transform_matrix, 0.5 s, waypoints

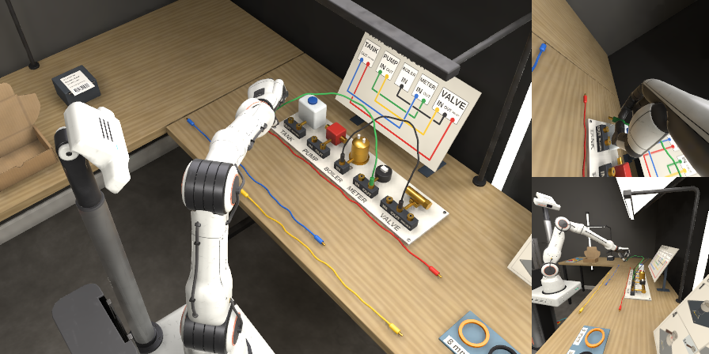R 596 499 138, 50 10 -86, 39 86 33, 0, tips 25 54 154, 26 79 156, 9 65 88, -14 61 78, -32 60 71. Base. Camera -172 -608 1373, 36 55 -75, 81 -58 -3
matrix: -0.771 0.388 0.505 0.596 0.499 0.861 0.100 0.499 -0.396 0.329 -0.857 0.138; gripper: 0.000; thumb: 0.025 0.054 0.154; index: 0.026 0.079 0.156; middle: 0.009 0.065 0.088; ring: -0.014 0.061 0.078; little: -0.032 0.060 0.071
base: 0.000 0.000 0.000

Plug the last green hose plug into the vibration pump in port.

matrix: -0.514 0.190 0.836 0.650 0.267 0.962 -0.054 0.434 -0.815 0.195 -0.546 0.151; thumb: 0.027 0.069 0.147; index: 0.029 0.064 0.148; middle: 0.009 0.064 0.089; ring: -0.014 0.061 0.079; little: -0.031 0.060 0.072
